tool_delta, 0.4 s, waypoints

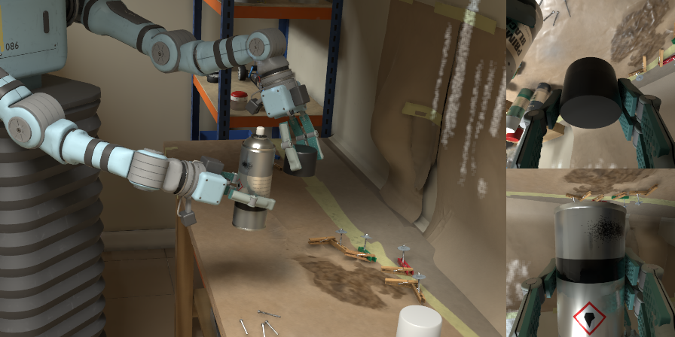R 34 526 1259, 84 35 41, -44 1 90, 64. L 120 465 1320, 36 90 -26, 50 5 86, 61. Camera 785, 2 35 94, 100 -5 0

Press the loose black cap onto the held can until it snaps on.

R499500499500500500490 L483467409503503499496
